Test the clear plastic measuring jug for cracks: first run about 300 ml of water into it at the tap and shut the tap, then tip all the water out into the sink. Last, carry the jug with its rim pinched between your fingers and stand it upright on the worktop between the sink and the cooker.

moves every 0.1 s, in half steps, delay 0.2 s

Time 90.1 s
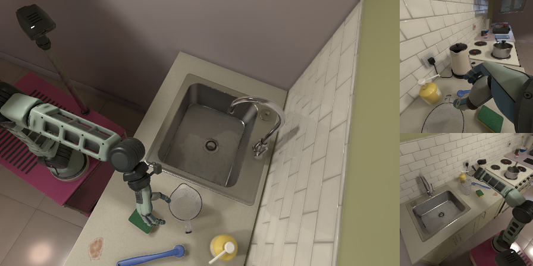C564 R495702278568571484473505404050t513508604i518571605m503570605r489571602l477573592e372678350

hold
hold
hold
hold
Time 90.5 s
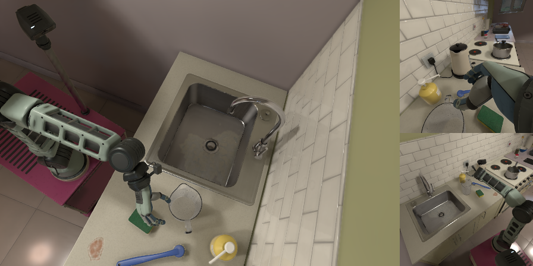C564 R495702278568571484473505404050t513508604i518571605m503570605r489571602l477573592e372678350

hold
hold
hold
hold
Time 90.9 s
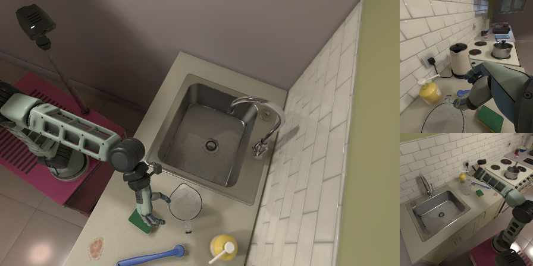C564 R495702278568571484473505404050t513508604i518571605m503570605r489571602l477573592e372678350

hold
hold
hold
hold
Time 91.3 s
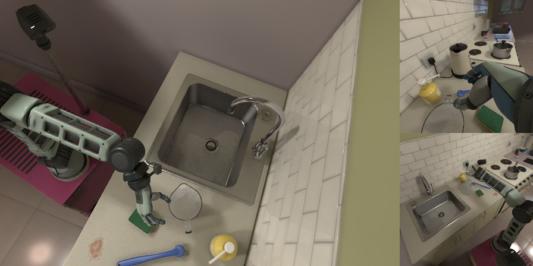C564 R495702278568571484473505404050t513508604i518571605m503570605r489571602l477573592e372678350

hold
hold
hold
hold
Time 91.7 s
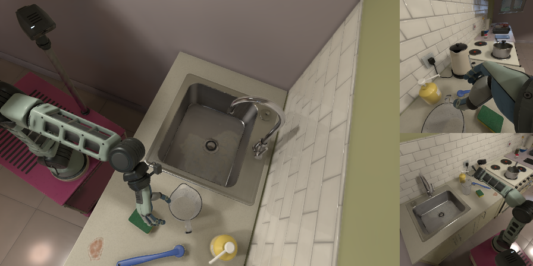C564 R495702278568571484473505404050t513508604i518571605m503570605r489571602l477573592e372678350

done
